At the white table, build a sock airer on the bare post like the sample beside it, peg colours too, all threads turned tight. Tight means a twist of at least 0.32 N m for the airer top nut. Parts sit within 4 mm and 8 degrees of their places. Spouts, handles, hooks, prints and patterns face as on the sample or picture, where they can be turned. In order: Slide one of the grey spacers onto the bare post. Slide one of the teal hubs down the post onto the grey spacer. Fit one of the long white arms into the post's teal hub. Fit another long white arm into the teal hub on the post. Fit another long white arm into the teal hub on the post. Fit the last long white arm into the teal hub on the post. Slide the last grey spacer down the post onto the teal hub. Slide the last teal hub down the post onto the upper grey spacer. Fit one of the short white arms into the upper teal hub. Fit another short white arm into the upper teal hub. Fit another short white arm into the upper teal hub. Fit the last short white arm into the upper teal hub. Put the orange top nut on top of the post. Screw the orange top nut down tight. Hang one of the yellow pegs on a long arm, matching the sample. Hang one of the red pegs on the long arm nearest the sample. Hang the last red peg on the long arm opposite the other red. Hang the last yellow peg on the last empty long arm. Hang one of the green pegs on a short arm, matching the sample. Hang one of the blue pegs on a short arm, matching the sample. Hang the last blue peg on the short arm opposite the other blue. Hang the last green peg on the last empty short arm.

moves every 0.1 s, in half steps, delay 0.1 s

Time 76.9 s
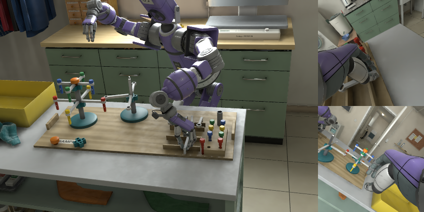C528 R392657742493593463485463408022t515529624i524566626m506565626r490540566e427668830 L508721564497599486402500520006t515463624i524442626m506441625r490460563e542651618

L500482500
L498466503500502500500r500500497
L492458514500510500500
L484460528500518500500r500499497
L473462547500526500500e521474506
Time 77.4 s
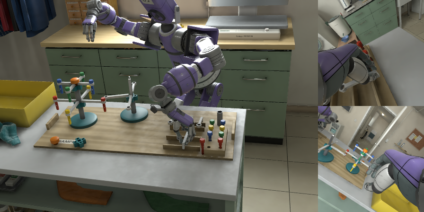C528 R392657742493593463485463408022t515529624i524566626m506565626r490540566e427668830 L506714566496599486403500525006t515463624i524443626m506442625r490460559e543649619

L462462564500532500500e524472508
L456462577502538501500m499510495r500499499e520474507
L452466581502540501500
L452472581503538500500
L453476580503536500500m500510495r499499499
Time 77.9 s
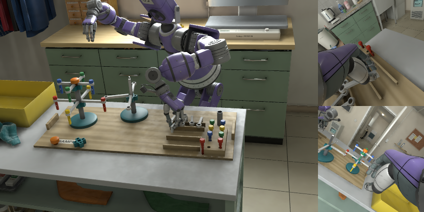C528 R392657742493593463485463408022t515529624i524566626m506565626r490540566e427668830 L496705584492599488415500553006t515463624i524443626m506442625r490458557e549643620

L448476583502536501500
L447476585502538501500e482474504
L446476589503540500500
L446476589503540500500
L446476589502538501500
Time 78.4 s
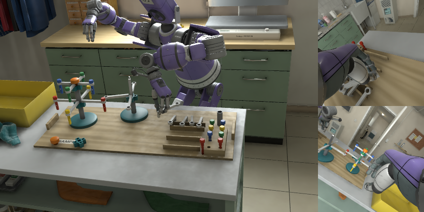C528 R392657742493593463485463408022t515529624i524566626m506565626r490540566e427668830 L482698606489599492438499579006t515463624i524443626m506442625r489457556e546638621

L446478589502538501500e458474506
L445478591503540500500e454470508
L446478589503540500500e449470512
L447478588503538500500e448474513
L448480586503538500500e446476515
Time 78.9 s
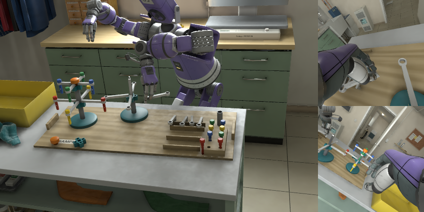C528 R392657742493593463485463408022t515529624i524566626m506565626r490540566e427668830 L468692629487599498469498595006t515463624i524443626m506442625r489457556e534631623

L449484582502536501500e445480517
L455488571502532501500e452482517
L467498555502524501500
L478504536502516501500
L490504517502508501500
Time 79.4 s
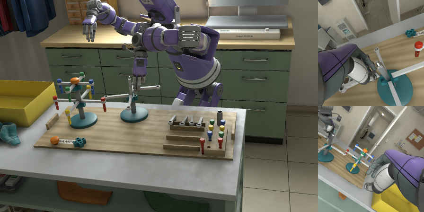C528 R392657742493593463485463408022t515529624i524566626m506565626r490540566e427669829 L456690648486599502496497600006t515463624i524443626m506442625r489457556e521626627

hold
hold
hold
hold
L499502502494502495500
L496502505487504490500
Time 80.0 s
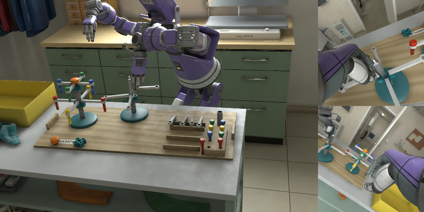C528 R392657742493593463485463408022t515529624i524566626m506565626r490540566e427669829 L455690649486599503499497600006t515463624i524443626m506442625r489457556e519626627

L494504505486504489500
L495506504489502492500
L499510502494500495500
L500510500497500498500
L500512500
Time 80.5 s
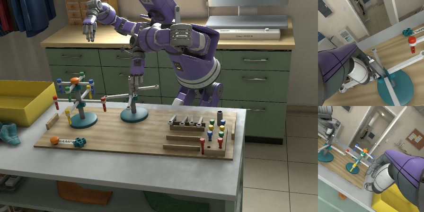C528 R392657742493593463485463408022t515529624i524566626m506565626r490540566e427669829 L455692650493600494501506600006t515463624i524443626m506442625r489457556e512625630

L500512500499500502500
L504512501500500507500
L507510500500502513500t504480493i497511496
L508512499500502517500
L506512499501500518500
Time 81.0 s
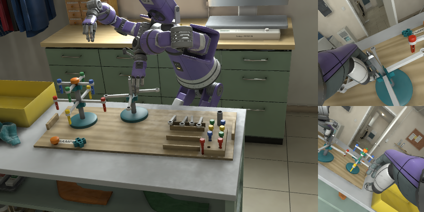C528 R392657742493593463485463408022t515529624i524566626m506565626r490540566e427669829 L455695649487599493501507600006t516463624i524443626m506442625r489457556e513627629

L506512499502498517500
L506512499502500514500
L504510498501500508500e507504498
L500508500
L497506500499500494500
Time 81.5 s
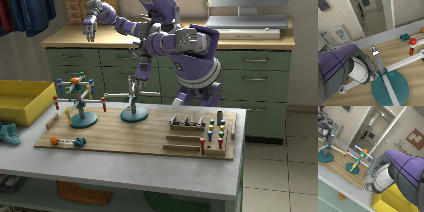C528 R392657742493593463485463409022t515529624i524566626m506565626r490540566e427668830 L456696649475597494500506600006t516463624i523442626m506442625r489457556e517629626

L496506499500500487500
L496504499499500484500
L496504499498500486500
L497502500499500492500
L497502500501500496500
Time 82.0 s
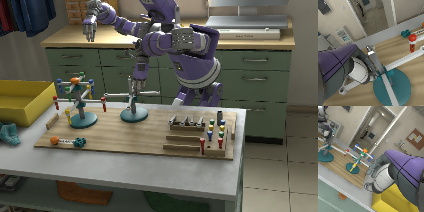C528 R392657742493593463485463408022t515529624i524566626m506565626r490540566e427668830 L456697650485599493501507600006t516463624i523442626m506442625r489457556e514629628

L500502500
hold
Lt502480493
hold
hold
L500508500
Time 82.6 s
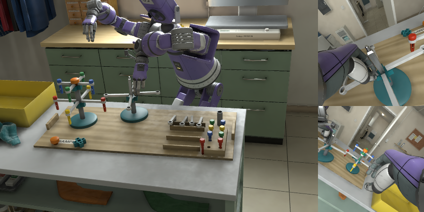C528 R392657742493593463485463408022t515529624i524566626m506565626r490540566e427668830 L456697650485599494501507600006t516463625i523442626m506442625r489457556e513628628

L500512500
L500512500
hold
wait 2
L501506498
hold
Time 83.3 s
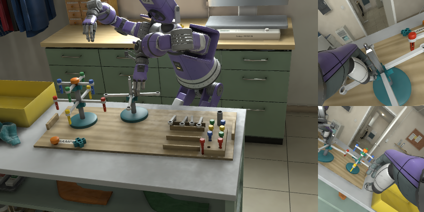C528 R392657742493593463485463408022t515529624i524566626m506565626r490540566e427668830 L456699650485599494501507600006t516463625i523442626m506442625r489457556e513629628

L500506500
hold
hold
hold
L501502498
L501500498t501485495i499508497m500507497
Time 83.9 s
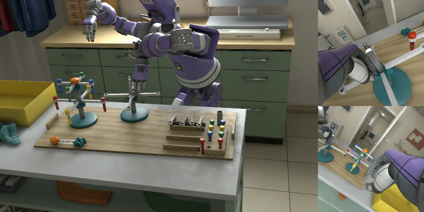C528 R392657742493593463485463408022t515529624i524566626m506565626r490540566e427668830 L456699650485599494501507600006t516463625i523442626m506442625r489457556e513630628

L500498500t500495498i500503499m500502499
Lt500501500i500499500m500499500
Lt500501500
L500498500t500502500i499498500m500498500
L500496500t500502500i499498500m500498500
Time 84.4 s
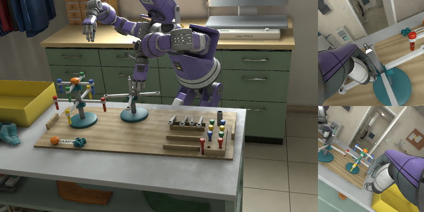C528 R392657742493593463485463408022t515529624i524566626m506565626r490540566e427668830 L456699650486599494501507600010t516465625i523441626m507441625r489457556e513629628

L501490498
L502476497t500507500i500493500m500493500r500501503
L502462491498502499500t500512500i501489500m500488500r501502506e522474504
L509458472498506499500t500513500i501488500m500488500r501503507
L521460448501510498500r500501506
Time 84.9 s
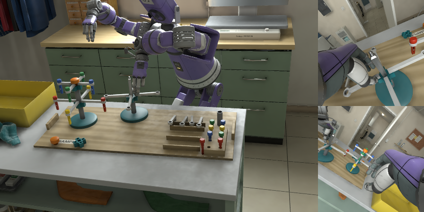C528 R392657742494593463485463408022t515529624i524566626m506565626r490540566e427668830 L456693648486599493502507600028t515474625i523432626m507431625r490459560e515627628

L536470422502514497500r500500504
L549478404501520496500
L561488401501524496500r500500502
L568494409501528496500e642568491
L576500414499530494500e640584502
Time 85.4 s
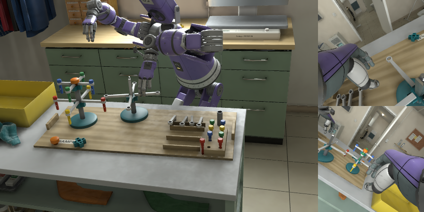C528 R392657742494593463485462409022t515529624i524566626m506565626r490540566e427668830 L468687627488599497519505598040t515481625i524426626m507426625r490460566e544631623

L587504420500530493500
L597508430500532493500
L603510439499532492500
L606514452498532493500
L609518464498528493500
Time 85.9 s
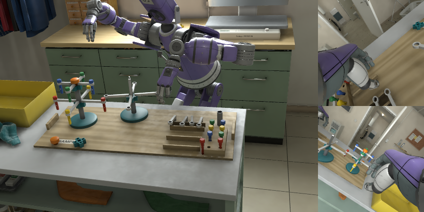C528 R392657742494593463485462409022t515529624i524566626m506565626r490540566e427668830 L492688609494600500545503589040t515481625i524426626m507426625r490460566e578651630

L612518476499526494500
L615518486499522494500
L613520499498518496500
L612524511498516496500
L612524521498512496500
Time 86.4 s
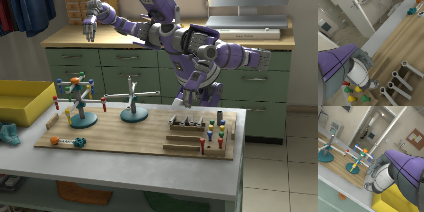C528 R392657742494593463485463409022t515529624i524566626m506565626r490540566e427668830 L521693605498600500562502578040t515481625i524426626m507426625r490460566e601668652

L613528526501510496500e540552604
L600532530e529550601
L589538528501504498500e518544596
L563540522
L541538515
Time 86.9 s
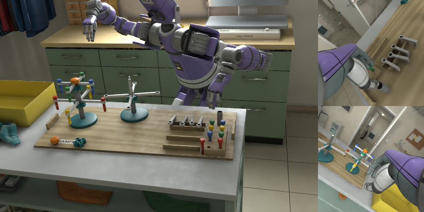C528 R392657742493593463485463409022t515529624i524566626m506565626r490540566e427668830 L547702613500600499567501574040t515481625i524426626m507426625r490460566e610681678

L517524508
hold
hold
hold
L500514500
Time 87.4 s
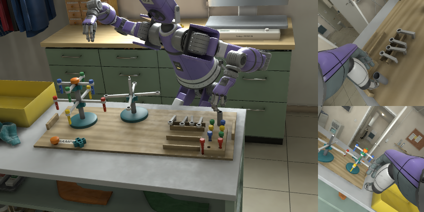C528 R392657742493593463485463408022t515529624i524566626m506565626r490540566e427668830 L550706614500600500567500574040t515481625i524426626m507426625r490460566e611683685

L500530500
L500536500e497512510
L500534500t500496500i500505500m500503500e496514509
L500522500t500494500i500507500m500505500
L500510500t500494500i500507500m500505500
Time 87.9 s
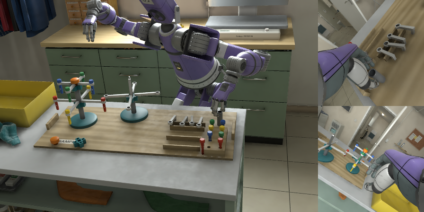C528 R392657742493593463485463409022t515529624i524566626m506565626r490540566e427668830 L550713614500600500567500574036t515479625i524428626m507427625r490460566e611685687

Lt500494500i500507500m500505500
Lt499495500i500507500m500505500
Lt499495500i500507500m500505500
Lt500495500i500507500m500505500
Lt500500499i500502499m500505500
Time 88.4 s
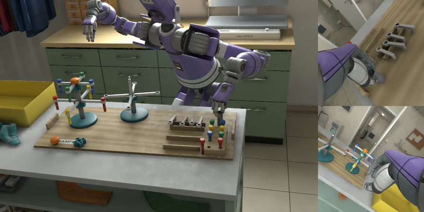C528 R392657742493593463485463408022t515529624i524566626m506565626r490540566e427668830 L551714614500600500567500574021t514472625i524438626m507435625r490460566e610685688

Lm500505500
Lm500503500
Lt501491499i499507499m500501499r500500499
Lt501485497i499508498m500502498r500500497
hold
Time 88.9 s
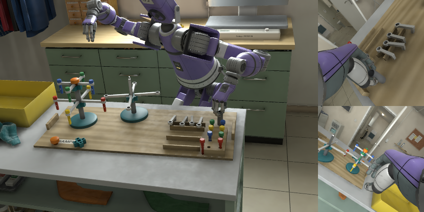C528 R392657742493593463485463408022t515529624i524566626m506565626r490540566e427668830 L550713614500600500567500574019t515473625i524440626m507439626r490460566e610685688

L498496499i499508498m499504498r500500497
L496478499500502500500t502488497r500500497
L488456496
L469434492498504499500t503488497m500505498r500500497e498480449
L450424487498504499500i498508497r500499497e492472424
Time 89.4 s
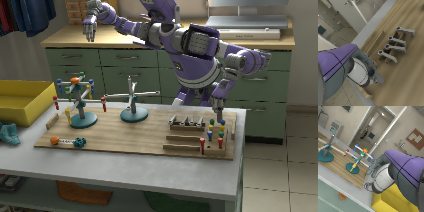C528 R392657742493593463485463408022t515529624i524566626m506565626r490540566e427668830 L549708614500600500568500573017t514471624i525440626m506438625r490460561e611683686

L431420489500506500500t503487497e487466410
L423424490500506500500i498509497r500499497e479456404
L416426495e472452404
L414428501500504500500t502486496r500499498e463448405
L414430511500506500500
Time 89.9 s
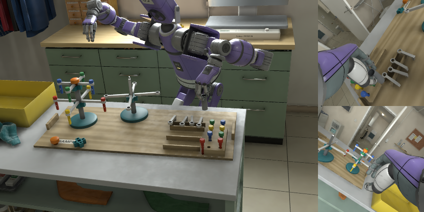C528 R392657742493593463485463408022t515529624i524566626m506565626r490540566e427668830 L530688611501600499571500570017t514471625i525440626m506439625r490458557e607674663

L417432521497506500500m500505498r500498499
L416436532497506500500
L416440542499506502500t503485496i498510497
L417446548500506500500
L416452550m499506498
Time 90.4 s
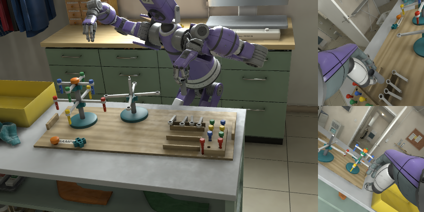C528 R392657742493593463485463408022t515529624i524566626m506565626r490540566e427668830 L508671618501600497575501566017t514471624i525440626m507438625r490456556e594659643

L413456553500504500500
L409462555500504500500
L408468554500504500500
L406472552499504502500
L405476551
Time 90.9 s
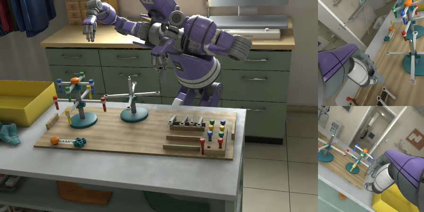C528 R392657742493593463485463408022t515529624i524566626m506565626r490540566e427668830 L485660632501600497577501564017t514471624i525440626m506439625r490456556e572644628

L405478551500502500500e395442484
L404482548500504500500e396444495
L405486547
L409492545499504502500
L419500539
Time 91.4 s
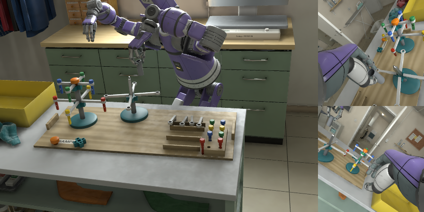C528 R392657742493593463485463408022t515529624i524566626m506565626r490540566e427668830 L460656644501600496579501562017t514471624i525440626m506439625r490456556e545629624

L441506529500504503500
L463510520
L484508508499502502500
Li497511496
L500500500
